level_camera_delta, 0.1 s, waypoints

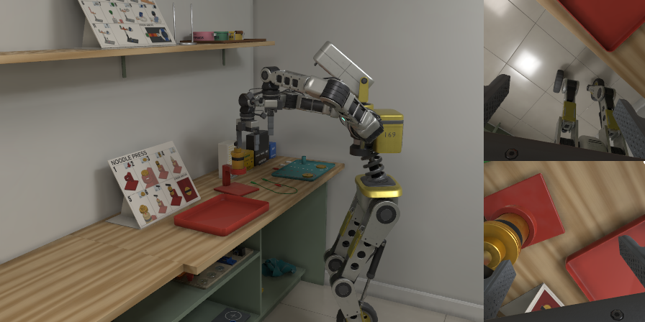R 21 512 2273, 1 100 1, 63 0 -78, 110. L 107 371 1934, 0 100 0, 4 0 100, 110. Base. Camera 757, 0 25 97, 100 1 0

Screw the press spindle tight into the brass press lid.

R456501532500497500500 L499500500 B500500500
